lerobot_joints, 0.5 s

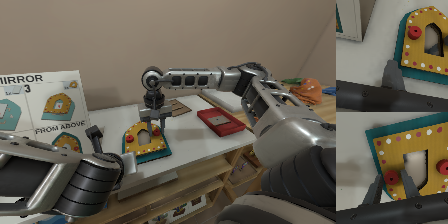R joints 104 54 -97 112 -81 91 75, 409 -218 42, 0 0 -100, 29 96 0, 38. L joints 130 -4 -121 125 -120 57 -55, 374 -61 23, 64 -21 -74, -31 -95 0, 0. Torso joints 226. Base. Head -37 32. Camera 112 -53 341, 68 -51 -53, -60 -80 0
{"right_j1.pos": 103.5, "right_j2.pos": 53.7, "right_j3.pos": -96.7, "right_j4.pos": 111.7, "right_j5.pos": -81.3, "right_j6.pos": 91.0, "right_j7.pos": 74.5, "right_grip.pos": 34, "left_j1.pos": 129.5, "left_j2.pos": -4.0, "left_j3.pos": -121.2, "left_j4.pos": 124.8, "left_j5.pos": -119.9, "left_j6.pos": 57.2, "left_j7.pos": -55.3, "left_grip.pos": 0, "t1.pos": 225.7, "forward.pos": 0.0, "left.pos": 0.0, "turn_left.pos": 0.0, "pan.pos": -36.5, "tilt.pos": 31.7}

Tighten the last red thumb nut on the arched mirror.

{"right_j1.pos": 101.6, "right_j2.pos": 54.0, "right_j3.pos": -94.2, "right_j4.pos": 111.8, "right_j5.pos": -82.0, "right_j6.pos": 92.2, "right_j7.pos": 6.9, "right_grip.pos": 34, "left_j1.pos": 129.3, "left_j2.pos": -4.1, "left_j3.pos": -121.3, "left_j4.pos": 124.6, "left_j5.pos": -119.8, "left_j6.pos": 56.9, "left_j7.pos": -55.6, "left_grip.pos": 0, "t1.pos": 225.4, "forward.pos": 0.0, "left.pos": 0.0, "turn_left.pos": 0.0, "pan.pos": -36.5, "tilt.pos": 31.7}
